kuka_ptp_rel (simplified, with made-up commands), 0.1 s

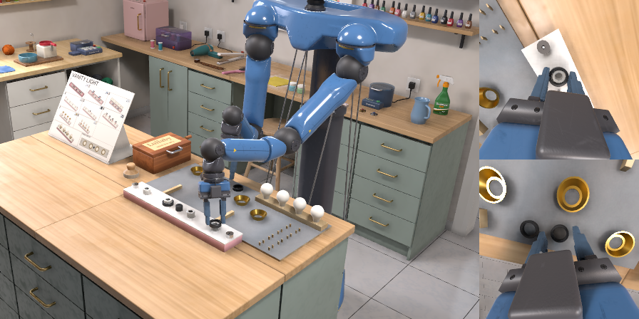R joints -24 3 127 -1 -110 1, 446 -59 45, 31 12 -94, 38 -92 1, 52. L joints -11 49 56 -18 -95 60, 728 162 64, 20 28 -94, 79 -61 -1, 38. Torso joints 658. Base. Camera 1858 1199 999, -69 -58 -43, -66 75 4

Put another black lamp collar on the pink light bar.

L: PTP_REL {A1 -0.08, A2 -0.16, A3 -0.26, A4 0.00, A5 0.37, A6 0.20}
L: GRIP(31.5)
